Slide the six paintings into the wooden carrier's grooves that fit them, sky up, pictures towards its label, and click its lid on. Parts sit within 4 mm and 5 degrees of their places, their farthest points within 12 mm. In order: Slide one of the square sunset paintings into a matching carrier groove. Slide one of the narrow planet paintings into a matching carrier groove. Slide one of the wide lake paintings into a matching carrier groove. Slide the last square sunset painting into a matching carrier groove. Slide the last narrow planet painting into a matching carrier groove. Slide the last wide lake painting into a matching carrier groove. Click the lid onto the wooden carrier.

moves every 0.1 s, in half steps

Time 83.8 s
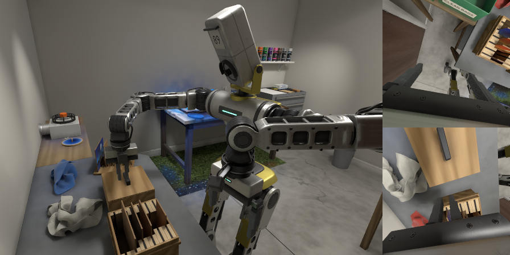C520 R436619428500600499592501539016e441562500 L525594351500600500438500578110e596533347

R447502593502508498500
R449504593500508500500e506494582
R447504593500506500500e510492579
R447502593500506500500e514492575
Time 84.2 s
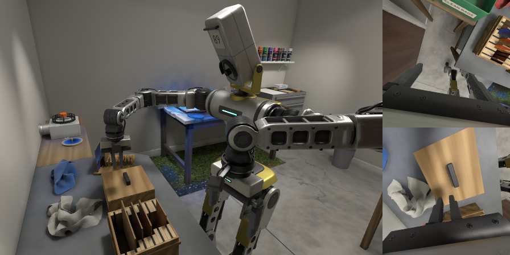C520 R425620448500600499594500534016e442561518 L525594351500600500438500578110e596533347

R447504593500508500500
R447504593502506500500
R447504593502506500500
R447502593500506500500
